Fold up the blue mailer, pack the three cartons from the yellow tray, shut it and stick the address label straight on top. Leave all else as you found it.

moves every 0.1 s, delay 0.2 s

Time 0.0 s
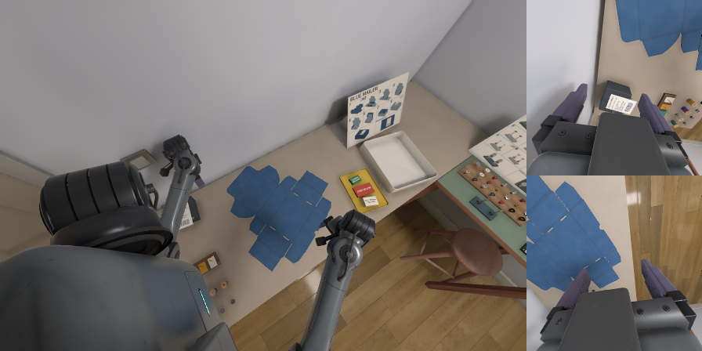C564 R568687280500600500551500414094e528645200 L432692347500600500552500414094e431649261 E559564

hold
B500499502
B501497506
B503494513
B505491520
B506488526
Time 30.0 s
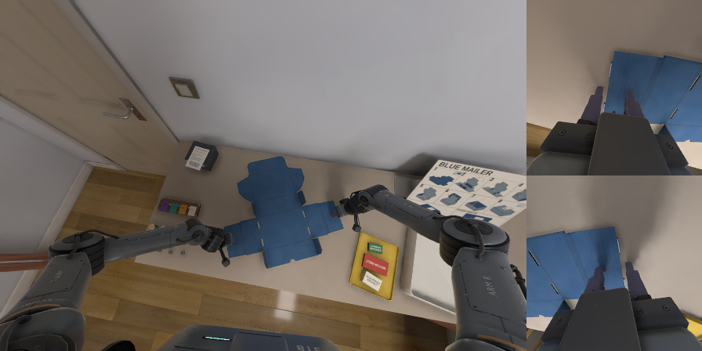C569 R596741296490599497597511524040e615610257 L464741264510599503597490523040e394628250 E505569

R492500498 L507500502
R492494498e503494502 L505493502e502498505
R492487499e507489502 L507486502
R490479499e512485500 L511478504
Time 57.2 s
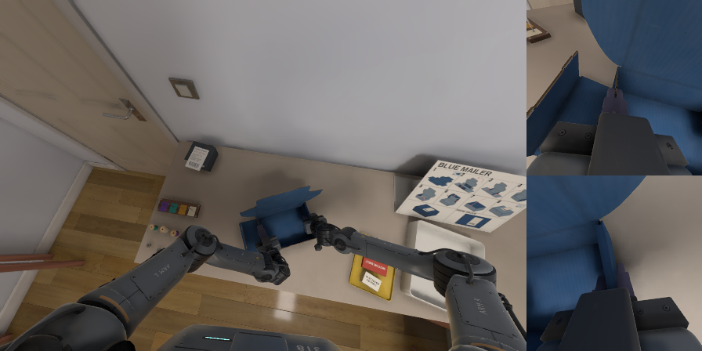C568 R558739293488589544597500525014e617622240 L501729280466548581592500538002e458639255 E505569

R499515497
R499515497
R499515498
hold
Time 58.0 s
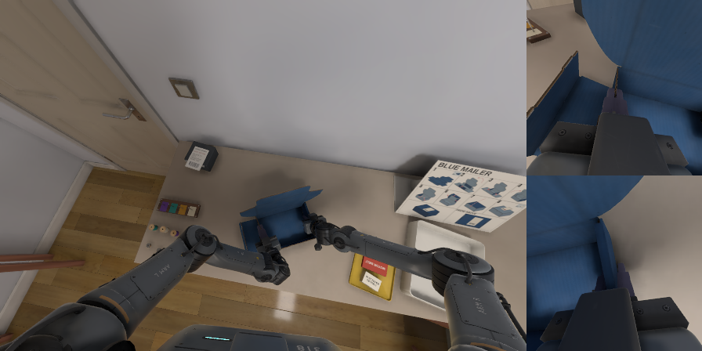C568 R558740293489590543597500525015e616623240 L501729280466548581592500538002e458639255 E505569

R499507498504501501490
R499505498
R499504498 L498501502503501501515
R499504498
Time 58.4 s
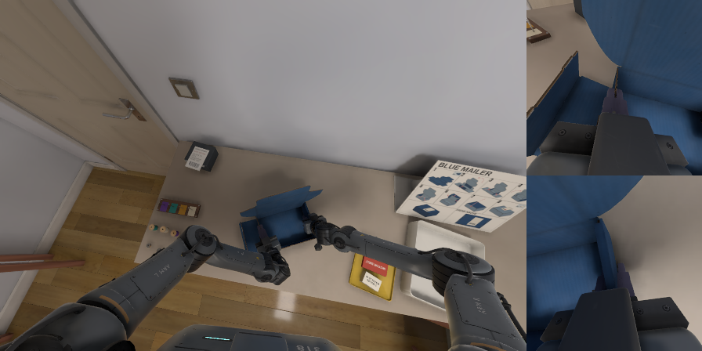C568 R558740293489590543597500525015e617623240 L501729280466548581592500538002e458639255 E505569

R499504498503500501493
R499504498503500501493
R499504498503501500493 L499503502503500501500
hold
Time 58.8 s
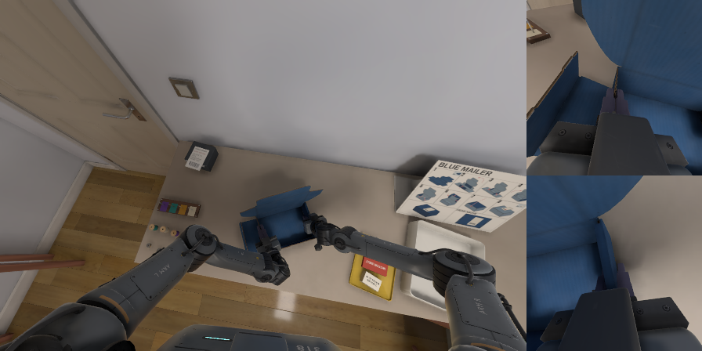C568 R558740293488589543597500525014e617623240 L501729280467548581593501538012e458639256 E505569

hold
hold
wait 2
L499492499498502496500
L498482497493505491500
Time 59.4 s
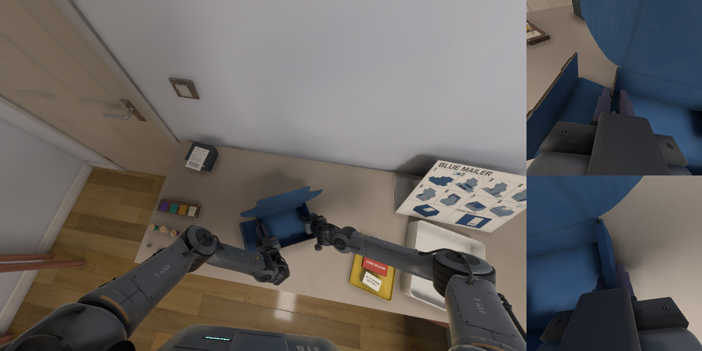C568 R558740293489589543597500525014e617623240 L501729280467547582593501537017e459639255 E505569

L496476499492506489500
L498476499491507488500
L497477498490507489500
L496480498489506489540
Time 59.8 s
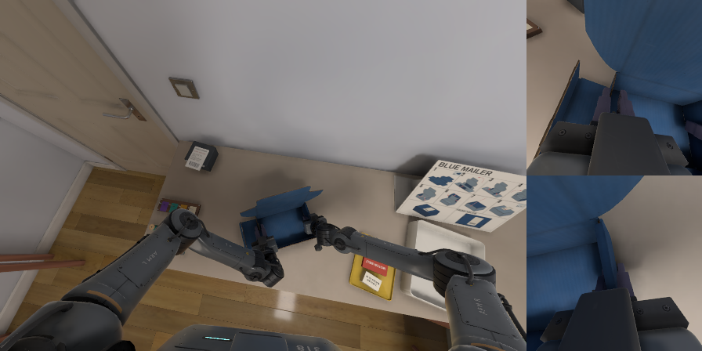C569 R558740292489589544597500525014e617623240 L501721279481560578595492530017e449634266 E505569

L495485498489506490540
L493490498488506490540
L492493498487505490540
L492494498487505490540e460486502
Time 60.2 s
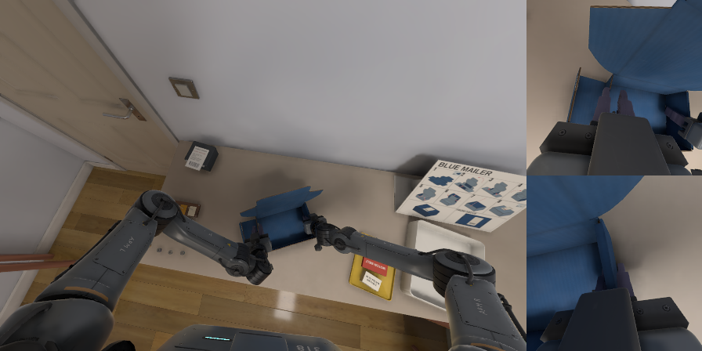C569 R558740292489589543597500525014e617623240 L499713277499574567595481523017e434625276 E505569

L492495498487506490540e459486498
L492495498487506491540e458488493
L492495498487505491540e459489489
L492495498486505490500e463488489
